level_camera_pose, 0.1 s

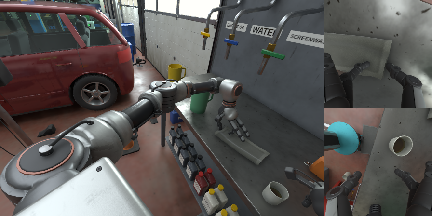R 376 455 118, 3 100 3, 71 -4 70, 79, tips 0 -49 145, 23 103 129, 0 48 147, -23 103 129. L 337 543 523, 11 98 -14, -59 17 79, 36, tips 0 27 144, 23 -103 129, 0 -26 147, -23 -102 129. Base. Camera 565, 0 61 80, 100 0 0
R594614280503600503571496570079t500500500i500500500m500500500r500500500 L584636381511598486441517579036t500500500i500500500m500500500r500500500 B500500500

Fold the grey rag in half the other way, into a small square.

R594614280502600502571497570080i500499501 L584637381511598486441518579029t500497501m500506500r500499500
